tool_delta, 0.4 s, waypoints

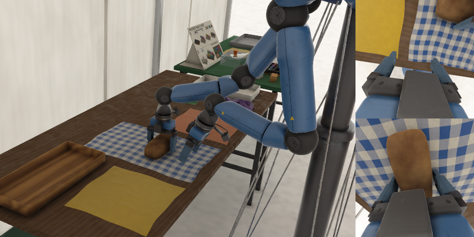R -8 809 1576, 0 100 0, -90 0 44, 94. L 95 724 1368, -32 94 13, 44 3 90, 94. Base. Camera 1632, 3 40 92, 100 -7 0

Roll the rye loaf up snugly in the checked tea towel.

R497497437498501507500 L500500500 B500500500
